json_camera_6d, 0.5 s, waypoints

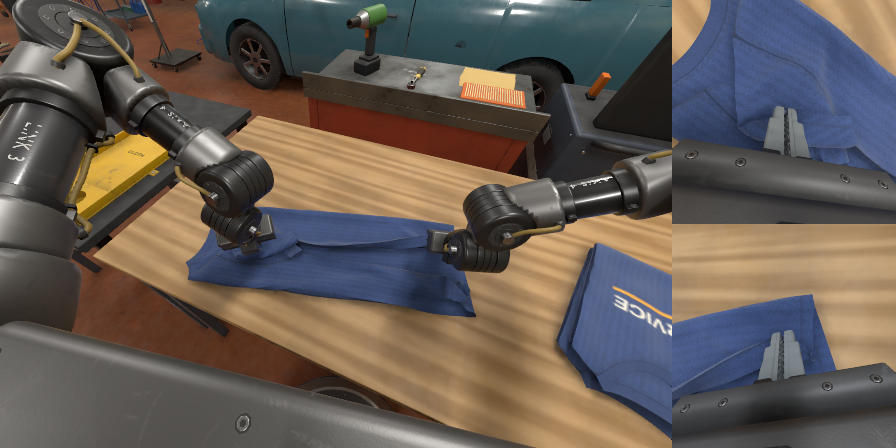R 268 37 650, 10 -5 99, 99 11 -9, 3. L -200 43 627, -12 26 96, 96 -23 19, 3. Base. Head 12 52. Camera 561, 0 -62 -78
{"right": {"position": [0.268, 0.037, 0.650], "rotation": [0.102, -0.993, -0.064, 0.990, 0.108, -0.091], "gripper": 0.003}, "left": {"position": [-0.200, 0.043, 0.627], "rotation": [-0.266, -0.938, 0.224, 0.956, -0.227, 0.186], "gripper": 0.003}, "base": [0.000, 0.000, 0.000], "head": [0.202, 0.899]}

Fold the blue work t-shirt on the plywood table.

{"right": {"position": [0.268, 0.038, 0.651], "rotation": [0.102, -0.993, -0.063, 0.990, 0.107, -0.091], "gripper": 0.003}, "left": {"position": [-0.200, 0.045, 0.629], "rotation": [-0.259, -0.939, 0.225, 0.958, -0.221, 0.181], "gripper": 0.000}, "base": [0.000, 0.000, 0.000], "head": [0.201, 0.899]}
